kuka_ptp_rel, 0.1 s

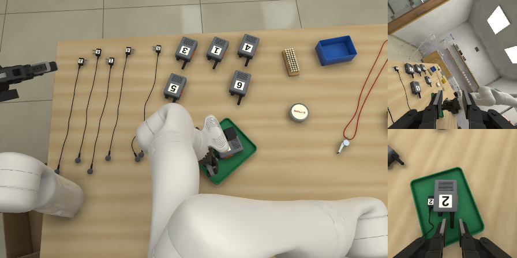R joints 106 46 50 116 -25 47 -102, 220 -38 57, 13 -30 -94, -86 -50 4, 20. L joints -96 70 -46 120 -30 71 85, 323 370 238, 34 -94 9, -50 -10 86, 37. Camera -7 -24 922, 32 4 -95, 14 -99 0

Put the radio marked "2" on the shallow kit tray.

R: PTP_REL {A1 1.61, A2 -2.34, A3 2.08, A4 -1.47, A5 2.31, A6 3.58, A7 -1.36}
